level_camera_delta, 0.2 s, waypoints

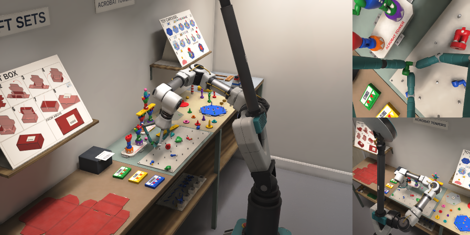R -121 962 1806, -36 92 15, 87 39 -30, 20, tips 0 -17 166, 14 8 167, -14 7 167. Camera 1002, 0 40 91, 100 0 0

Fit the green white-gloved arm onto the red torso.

R483488498523464507485t500503499i498498499m501498500
